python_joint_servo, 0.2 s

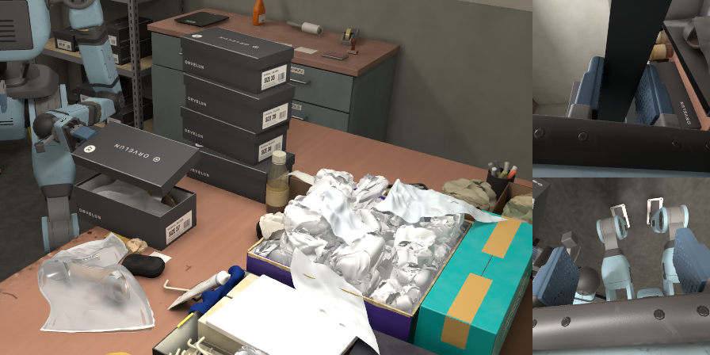R joints 75 11 -78 98 -103 101 -95, 509 45 348, 0 0 -100, 0 -100 0, 94. L joints -14 11 -25 119 -82 -74 -28, 439 299 206, 69 72 -1, -20 18 -96, 33. Torso joints 386. Camera 2137 364 963, -86 23 -46, 23 97 4
right.servo_j([1.310, 0.189, -1.357, 1.717, -1.805, 1.764, -1.664])
right.gripper.move(0.094)
left.servo_j([-0.244, 0.189, -0.434, 2.077, -1.436, -1.293, -0.490])
left.gripper.move(0.033)
torso.move(0.386)

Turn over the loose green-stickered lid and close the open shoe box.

left.servo_j([-0.253, 0.187, -0.431, 2.030, -1.454, -1.281, -0.316])
left.gripper.move(0.000)
